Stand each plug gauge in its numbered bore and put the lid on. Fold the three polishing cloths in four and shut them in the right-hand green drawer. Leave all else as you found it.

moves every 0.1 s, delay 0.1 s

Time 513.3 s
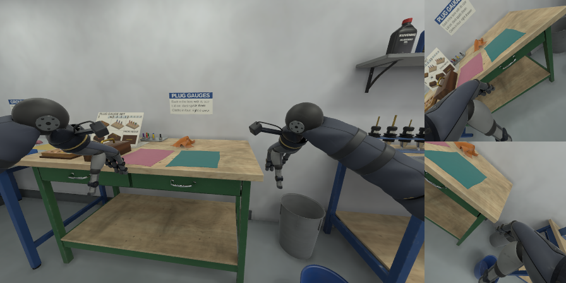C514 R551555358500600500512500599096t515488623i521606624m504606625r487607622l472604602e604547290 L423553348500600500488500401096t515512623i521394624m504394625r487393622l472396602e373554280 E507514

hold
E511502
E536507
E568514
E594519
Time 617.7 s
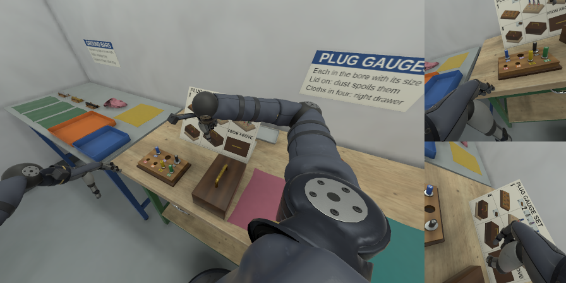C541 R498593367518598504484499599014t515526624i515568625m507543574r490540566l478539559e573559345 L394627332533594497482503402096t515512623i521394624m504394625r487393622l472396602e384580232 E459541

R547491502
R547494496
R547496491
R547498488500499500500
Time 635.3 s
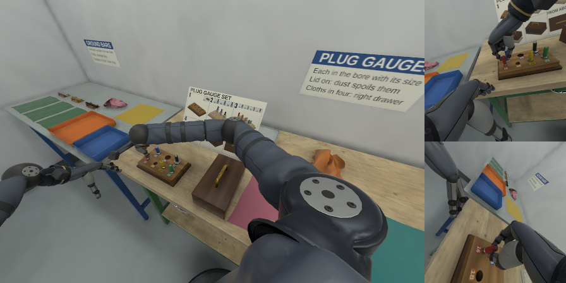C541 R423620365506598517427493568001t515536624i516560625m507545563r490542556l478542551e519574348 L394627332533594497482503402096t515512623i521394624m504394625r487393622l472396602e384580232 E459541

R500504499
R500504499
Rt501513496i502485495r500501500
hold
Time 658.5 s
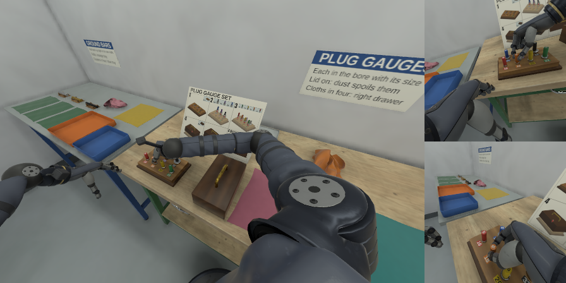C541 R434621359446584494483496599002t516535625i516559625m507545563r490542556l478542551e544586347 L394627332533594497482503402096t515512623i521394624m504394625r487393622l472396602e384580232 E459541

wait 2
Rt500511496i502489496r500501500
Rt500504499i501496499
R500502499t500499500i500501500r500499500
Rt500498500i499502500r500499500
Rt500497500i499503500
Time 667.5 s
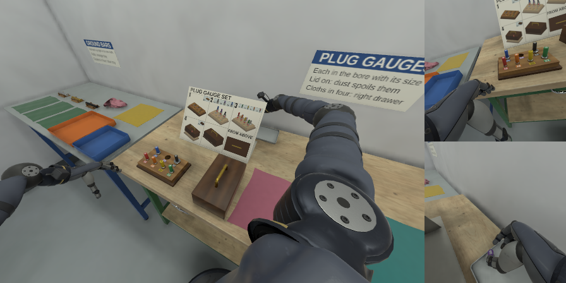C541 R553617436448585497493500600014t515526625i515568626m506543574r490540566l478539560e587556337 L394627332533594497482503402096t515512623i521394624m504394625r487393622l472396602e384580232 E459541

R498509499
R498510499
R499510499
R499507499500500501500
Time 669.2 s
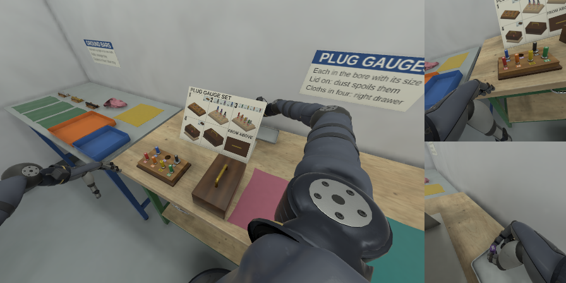C541 R552623435447585497493500600003t515533625i516558626m506543574r490540566l479539559e586558338 L394627332533594497482503402096t515512623i521394624m504394625r487393622l472396602e384580232 E459541

Rm500500497
Ri503485494m500500497r500500497l501500498
R500499500t502515496m500500497l501500498
Rm500500497r500500497l500500498
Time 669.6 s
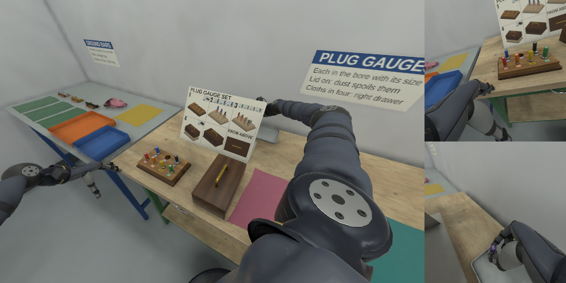C541 R552623435447585497493500600002t515534624i517558626m506543570r491540562l479539556e586558338 L394627332533594497482503402096t515512623i521394624m504394625r487393622l472396602e384580232 E459541

Rm500500497r500500497l500500498
hold
Rt502515495m500500497r499501497l500501498
hold
Rm500500497l500501498
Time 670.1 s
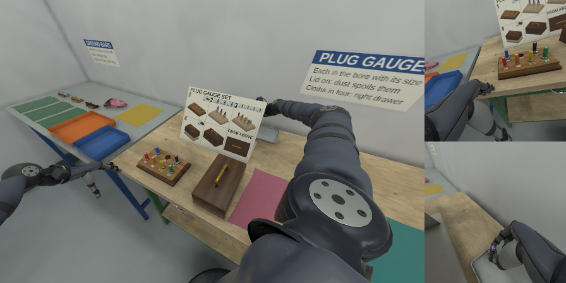C541 R552623435447585497493500600002t515534624i517558626m506544566r490541558l479540553e586558338 L394627332533594497482503402096t515512623i521394624m504394625r487393622l472396602e384580232 E459541

R500498499
Rm500501498r500501499l500501499
hold
hold
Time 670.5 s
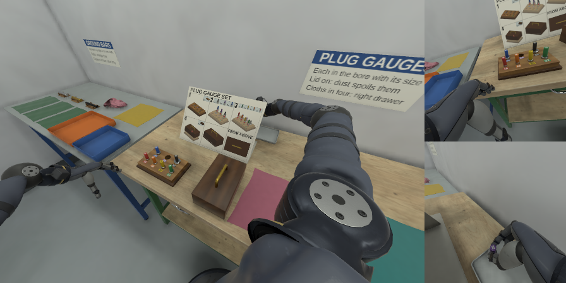C541 R552623435447585497493500600002t515534624i517558626m506544563r490541557l478541551e586558338 L394627332533594497482503402096t515512623i521394624m504394625r487393622l472396602e384580232 E459541

R500496500t503515495m500501500r500502499
R501492500
R505489499
R510488498500501500500
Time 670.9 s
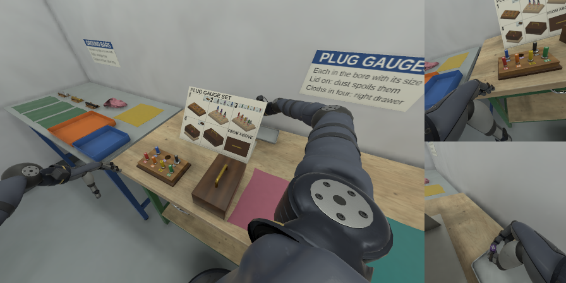C542 R553621435447585496493500600003t515534624i517558626m506545563r490543556l478541551e587558337 L394627332533594497482503402096t515512623i521394624m504394625r487393622l472396602e384580232 E459541

R517490496500502500500
R523494493500503500500
R529496491500504500500
R530495489500504500500
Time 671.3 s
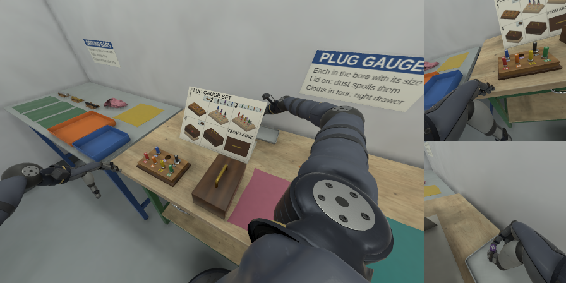C542 R561618433447585498497500600003t515534624i517558626m506545563r490543556l478541551e591557334 L394627332533594497482503402096t515512623i521394624m504394625r487393622l472396602e384580232 E459541

R529495487500503500500
R529496486500504500500
R528496485500504500500
R527495483500504500500
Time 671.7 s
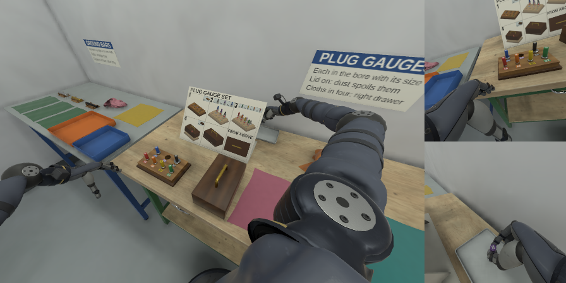C541 R574616428448585502503500600003t515534624i517558626m506545563r490543556l478541551e599556327 L394627332533594497482503402096t515512623i521394624m504394625r487393622l472396602e384580232 E459541

R525495481500504500500t504515495
R525495479500505500500
R523494477500505500500
R519492475500505500500
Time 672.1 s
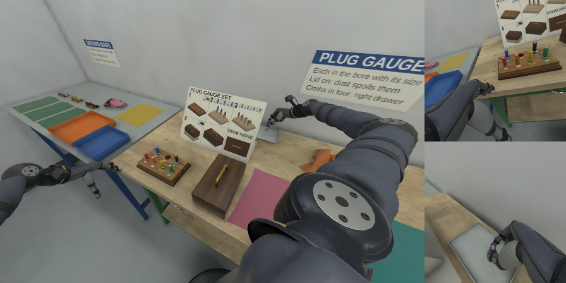C542 R584615420448585505510500600003t516534624i517558626m506545563r490543556l478541551e607556317 L394627332533594497482503402096t515512623i521394624m504394625r487393622l472396602e384580232 E459541

R513490470
R508488464499502500500
R503486459499502500500
R498484456e514479458
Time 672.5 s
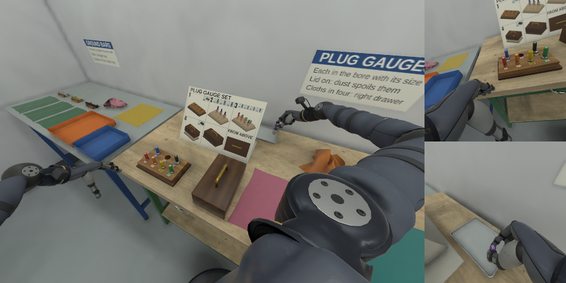C542 R589610407448585508515500599003t517534624i517558626m506545563r490543556l478541551e614553303 L394627332533594497482503402096t515512623i521394624m504394625r487393622l472396602e384580232 E459541

R495483454500501500500
R492483455
R487483457500501501500
R481484460
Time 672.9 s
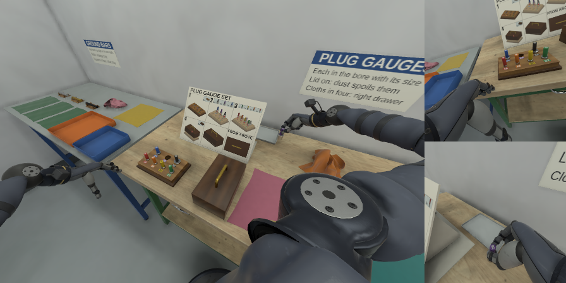C541 R587604388449586509517500599003t517534624i517558626m506545563r490543556l478541551e619544285 L394627332533594497482503402096t515512623i521394624m504394625r487393622l472396602e384581232 E459541

R474483464
R468484469
R464484473499498500500
R461485477
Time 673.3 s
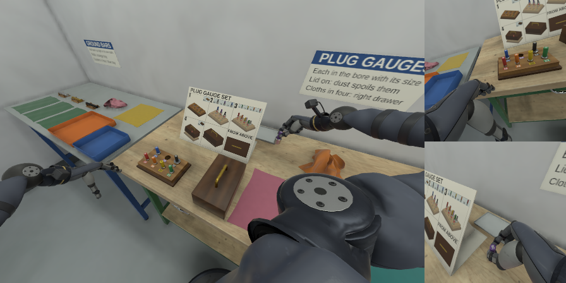C541 R575597373449585509517500599003t517534624i517558626m506545563r490543556l478541551e618532273 L394627332533594497482503402096t515512623i521394624m504394625r487393622l472396602e384581232 E459541

R460485479500498501500
R461486480500498501500
R466489486500498500500
R472493492500498500500e474461516
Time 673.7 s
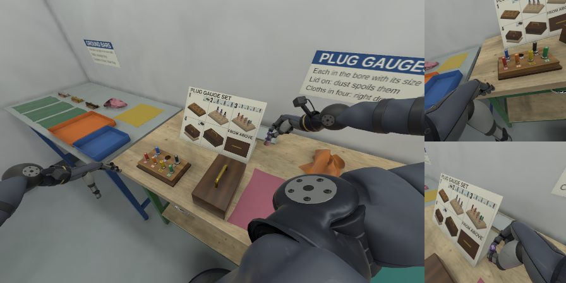C541 R559591364449585508514500599003t517534624i517558626m506545563r490543556l478541551e611515272 L394627332533594497482503402096t515512623i521394624m504394625r487393622l472396602e384581232 E459541

R473496494500498501500e480474515
R471496496499497501500e500502508
R463496501500495501500e516524512
R457496505501493501500
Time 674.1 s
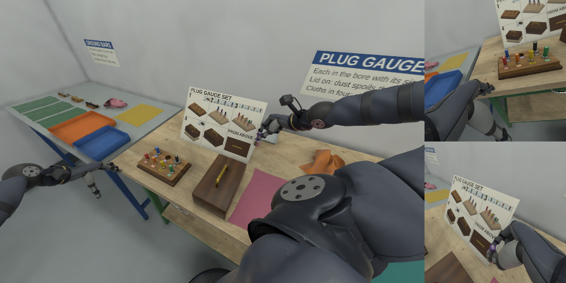C541 R547589362448585505510501599003t517534624i517558626m506545563r490543556l478541551e605505277 L394627332533594497482503402096t515512623i521394624m504394625r487393622l472396602e385580232 E459541

R454498510500493500500
R453500513500493500500
R453501514500493500500
R454501513500492500500
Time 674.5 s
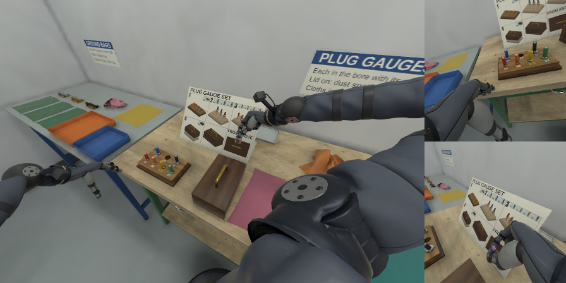C542 R527588366448585500499500600002t518534624i517558625m506545563r490543556l478541551e609516291 L394627332533594497482503402096t515512623i521394624m504394625r487393622l472396602e384580232 E459541

R454501511500492501500
R454502509500492501500
R453503507500491500500
R452504505501489500500t500515495
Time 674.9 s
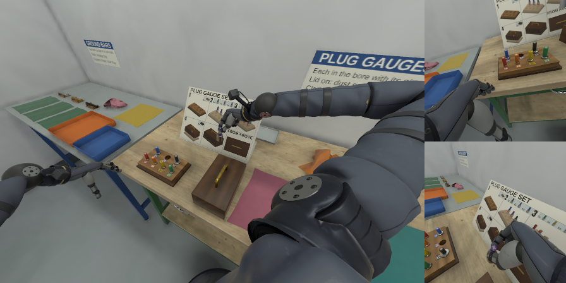C541 R507590371448585493487501599002t518534624i517558625m506545563r490543556l478541551e606530311 L394627332533594497482503402096t515512623i521394624m504394625r487393622l472396602e384580232 E459541

R452505503501487501500
R453506501500487501500
R453506500500488500500
R452506499501488500500
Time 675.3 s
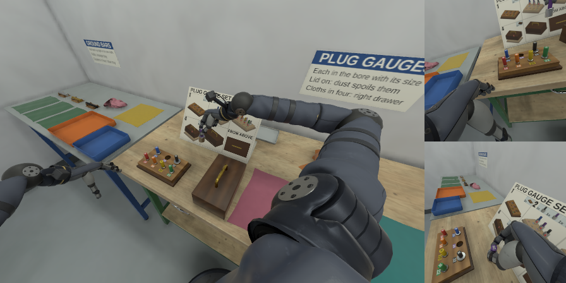C541 R487592372450585483469501595002t516534624i517558626m506545563r490543556l478541551e597556329 L394627332533594497482503402096t515512623i521394624m504394625r487393622l472396602e384580232 E459541

R451506498501487500500
R451507498500487500500
R452506498500487501500
R454507498501488501500
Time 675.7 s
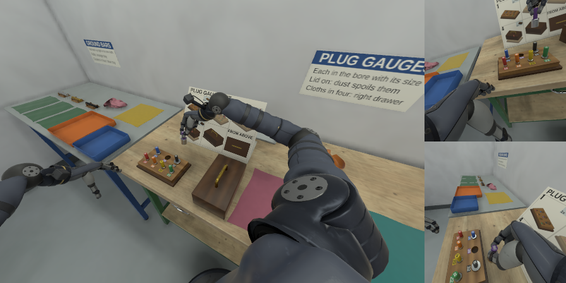C541 R466595371454585474452501587002t516535624i517557625m506545563r490543556l478541551e577579340 L394627332533594497482503402096t515512623i521394624m504394625r487393622l472396602e384580232 E459541

R460508499501489500500
R468510499500491500500t503514495i501486495
R477514498500495501500
R486517497500498501500
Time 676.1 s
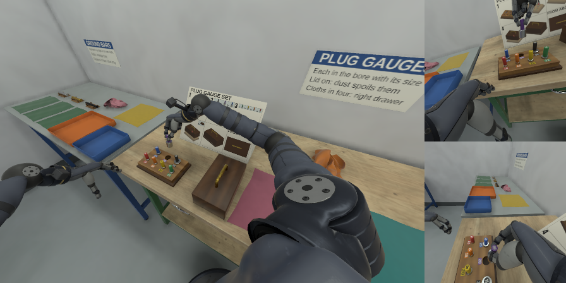C541 R450599370459585468439500579002t516535624i516558625m506545563r490543556l478541551e559586344 L394627332533594497482503402096t515512623i521394624m504394625r487393622l472396602e385580232 E459541

R493520497
R495521498
R496521498
R497519498
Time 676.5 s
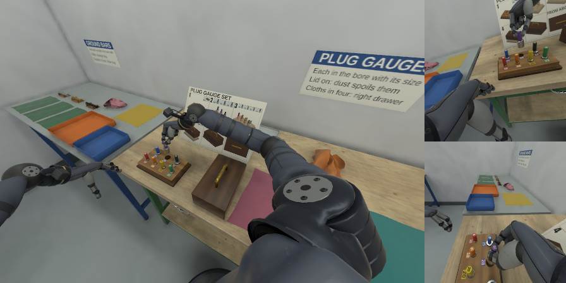C541 R446608370459585467438500578002t517535624i516558626m506545563r490543556l478541551e556590343 L394627332533594497482503402096t515512623i521394624m504394625r487393622l472396602e384580232 E459541

R498514498
R499509499
hold
hold
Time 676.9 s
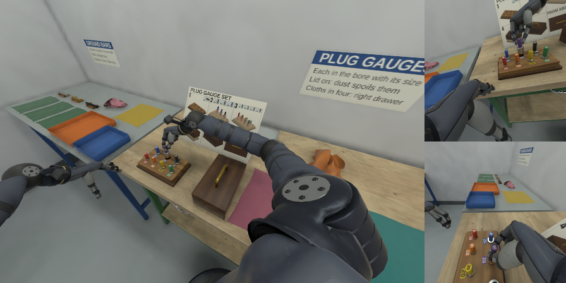C541 R446614369459585467438500579002t517535624i516558626m506545563r490543556l478541551e556593341 L394627332533594497482503402096t515512623i521394624m504394625r487393622l472396602e384580232 E459541

hold
hold
Rt501513496i503485495
hold
hold
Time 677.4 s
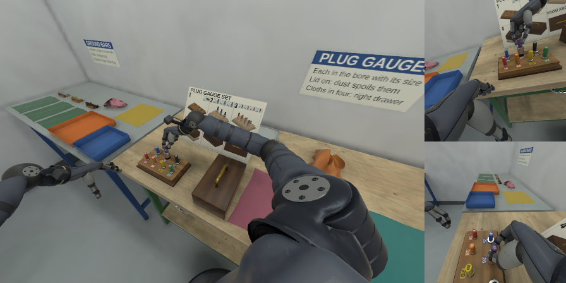C541 R446614369459585467438500579002t517535624i516558626m506545563r490543556l478541551e556593341 L394627332533594497482503402096t515512623i521394624m504394625r487393622l472396602e384580232 E459541

R500500499502500500500
R500501498503500500500
R500502497505500500500
R499502497506500500500
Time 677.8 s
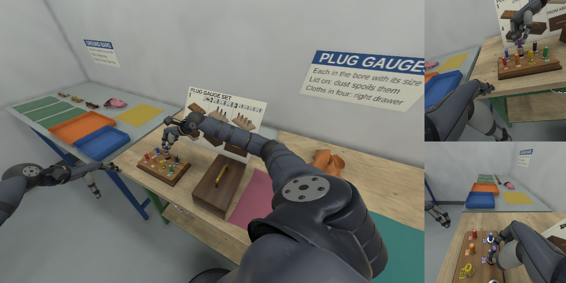C541 R446614369459586469438498579002t517534624i517557626m506545563r490543556l478541551e556593341 L394627332533594497482503402096t515512623i521394624m504394625r487393622l472396602e384580232 E459541

R499502497505500500500
R500501498504500500500
hold
hold
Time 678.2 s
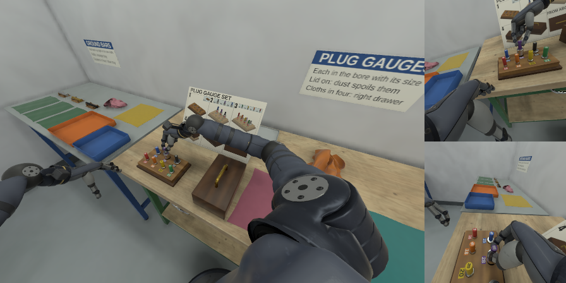C541 R445615368459588476438492578002t517534624i517557626m506545563r490543556l478541551e557594341 L394627332533594497482503402096t515512623i521394624m504394625r487393622l472396602e384580232 E459541

hold
R500500500499500499500
R500500500499500498500
R499501500
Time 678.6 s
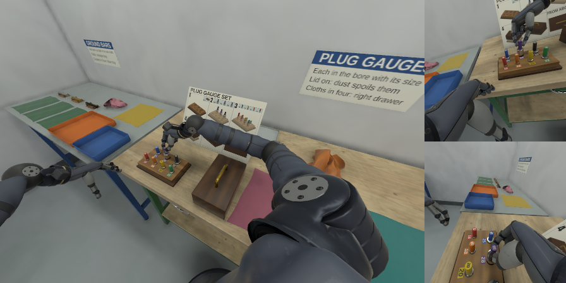C541 R446615368459588476438493578002t517534624i517557626m506545563r490543556l478541551e557594341 L394627332533594497482503402096t515512623i521394624m504394625r487393622l472396602e384580232 E459541

R499502500
R500503500
R501503500
R501503500
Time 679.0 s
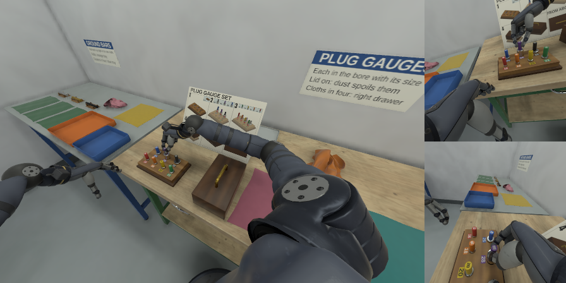C541 R445616368460588476438494578002t517534624i517557626m506545563r490543556l478541551e556594341 L394627332533594497482503402096t515512623i521394624m504394625r487393622l472396602e384580232 E459541

R500504500
R500504500
R500503499
hold
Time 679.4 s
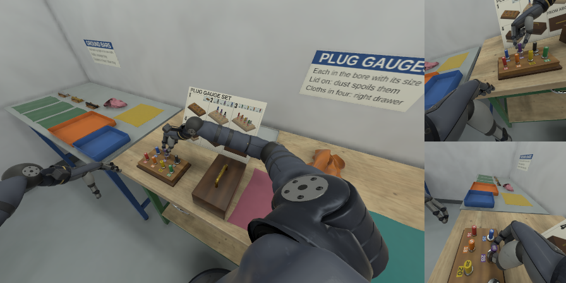C541 R445618369460588476438494578002t517534624i517557626m506545563r490543556l478541551e556595340 L394627332533594497482503402096t515512623i521394624m504394625r487393622l472396602e384580232 E459541

hold
hold
R500501500
R500502500
